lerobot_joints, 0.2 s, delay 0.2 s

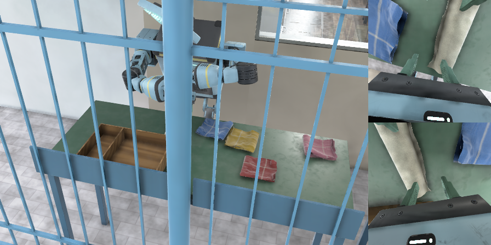R joints 117 -3 -79 70 84 -99 -115, 522 79 52, -4 2 -100, -12 99 3, 57. L joints 139 24 -103 122 96 -79 102, 403 67 52, 9 3 -100, 11 -99 -2, 57. Torso joints 343. Base. Camera 2002 533 1170, -78 -23 -58, -28 96 0
{"right_j1.pos": 116.9, "right_j2.pos": -3.1, "right_j3.pos": -78.5, "right_j4.pos": 69.5, "right_j5.pos": 84.0, "right_j6.pos": -98.7, "right_j7.pos": -115.1, "right_grip.pos": 52, "left_j1.pos": 138.9, "left_j2.pos": 24.2, "left_j3.pos": -103.0, "left_j4.pos": 121.5, "left_j5.pos": 95.9, "left_j6.pos": -79.2, "left_j7.pos": 101.6, "left_grip.pos": 52, "t1.pos": 343.0, "forward.pos": 0.0, "left.pos": 0.0, "turn_left.pos": 0.0}

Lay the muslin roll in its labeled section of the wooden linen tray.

{"right_j1.pos": 116.8, "right_j2.pos": 0.9, "right_j3.pos": -78.7, "right_j4.pos": 74.5, "right_j5.pos": 84.7, "right_j6.pos": -100.2, "right_j7.pos": -114.1, "right_grip.pos": 58, "left_j1.pos": 138.0, "left_j2.pos": 20.3, "left_j3.pos": -102.0, "left_j4.pos": 118.6, "left_j5.pos": 95.5, "left_j6.pos": -78.6, "left_j7.pos": 103.0, "left_grip.pos": 58, "t1.pos": 344.0, "forward.pos": 0.0, "left.pos": 0.0, "turn_left.pos": 0.0}
